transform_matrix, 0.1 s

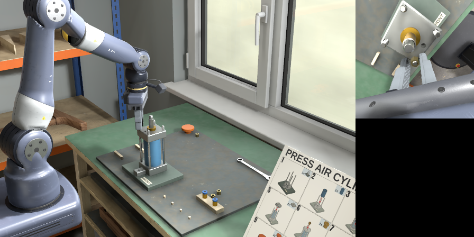R 446 56 195, 0 0 -100, -64 -77 0, 20. Base. Camera -233 -1166 826, 52 76 -40, 82 -57 -2
matrix: 0.770 -0.638 0.000 0.446 -0.638 -0.770 0.000 0.056 -0.001 0.000 -1.000 0.195; gripper: 0.020
base: 0.000 0.000 0.000

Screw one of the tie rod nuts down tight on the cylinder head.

matrix: 0.770 -0.638 -0.001 0.445 -0.638 -0.770 0.000 0.056 -0.001 0.001 -1.000 0.195; gripper: 0.000
